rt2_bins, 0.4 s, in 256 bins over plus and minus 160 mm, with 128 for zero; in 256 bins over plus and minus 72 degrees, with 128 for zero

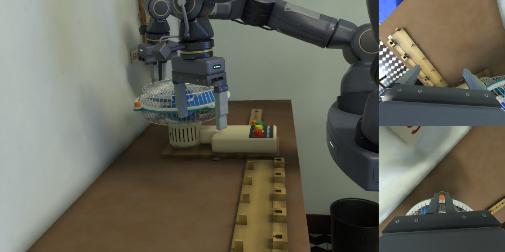R 664 -79 175, 12 -8 -99, -63 -78 -1, 14. L 462 290 181, 0 0 -100, 78 -63 0, 110. Base. Camera 311 1009 407, 23 -92 -31, -97 -21 -8

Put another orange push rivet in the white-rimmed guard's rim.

0 128 128 127 128 127 128 199 128 128 128 128 128 128 0 128 128 128
